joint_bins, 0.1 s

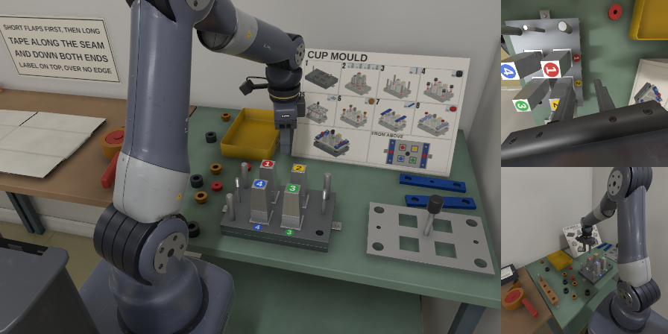R joints 19 28 91 0 61 56, 463 -140 156, 0 0 -100, 97 26 0, 34. Torso joints 526. Base. Camera -297 -297 681, 76 24 -61, 27 -96 -5

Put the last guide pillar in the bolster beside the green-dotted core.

117 128 128 128 128 139 79 128 128 128 128
